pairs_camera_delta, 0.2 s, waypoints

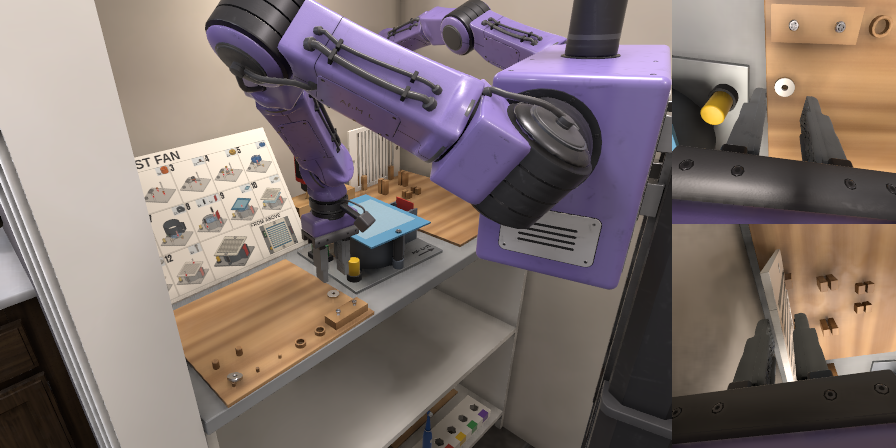R 161 -319 1367, 4 89 45, 67 32 -68, 22. L -7 88 858, 4 90 44, -83 28 -48, 35. Base. Camera 522, -5 -90 -44

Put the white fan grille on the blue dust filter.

R: position x=+0 y=+0 z=+0 grip=-22 | L: position x=+0 y=+0 z=+0 | base forward=+0 left=+0 turn_left=+0.0
